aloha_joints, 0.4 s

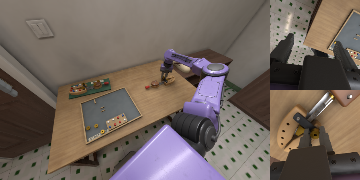R joints 138 79 24 68 -48 -92 -120, 438 -655 54, 0 0 -100, 77 63 0, 22. L joints 142 9 17 58 16 -106 43, 600 240 316, 0 0 -100, 0 -100 0, 94. Torso joints 645. Base. Head -39 49. Camera 111 -50 598, 51 -41 -75, -63 -78 0
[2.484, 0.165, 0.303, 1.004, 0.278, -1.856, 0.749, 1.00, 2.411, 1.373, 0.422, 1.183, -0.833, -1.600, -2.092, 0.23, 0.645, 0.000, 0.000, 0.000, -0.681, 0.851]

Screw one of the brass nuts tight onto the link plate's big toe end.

[2.483, 0.164, 0.303, 1.002, 0.278, -1.856, 0.750, 1.00, 2.462, 1.343, 0.324, 1.184, -0.803, -1.557, -1.220, 0.00, 0.645, 0.000, 0.000, 0.000, -0.680, 0.851]
